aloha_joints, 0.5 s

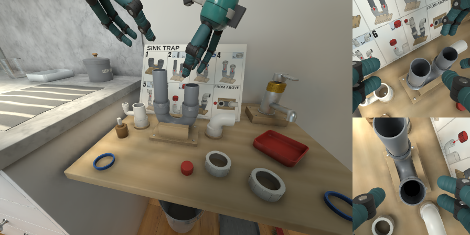R joints 74 66 -50 111 -96 79 -75, 496 -168 211, 28 26 -92, 71 -70 2, 57, tips 0 -38 145, 12 36 146, -12 37 146. L joints 79 38 -42 95 -103 71 -87, 540 -47 280, 30 -63 -72, -89 -45 1, 68, tips 0 43 145, 12 -42 147, -12 -42 147. Torso joints 478. Base. Head -18 30. Camera 194 -28 257, 83 -27 -49, -31 -95 0
[1.378, 0.656, -0.734, 1.660, -1.799, 1.234, -1.512, 0.54, 0.000, 0.043, 0.145, 0.012, -0.042, 0.147, -0.012, -0.042, 0.147, 1.296, 1.151, -0.870, 1.938, -1.676, 1.371, -1.315, 0.45, 0.000, -0.038, 0.145, 0.012, 0.036, 0.146, -0.012, 0.037, 0.146, 0.478, 0.000, 0.000, 0.000, -0.310, 0.518]

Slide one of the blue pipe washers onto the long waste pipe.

[1.377, 0.657, -0.733, 1.661, -1.798, 1.234, -1.513, 0.54, 0.000, 0.043, 0.145, 0.012, -0.042, 0.147, -0.012, -0.043, 0.147, 1.297, 1.149, -0.871, 1.938, -1.677, 1.372, -1.314, 0.45, 0.000, -0.038, 0.145, 0.012, 0.037, 0.146, -0.012, 0.037, 0.146, 0.478, 0.004, 0.011, -0.078, -0.311, 0.517]
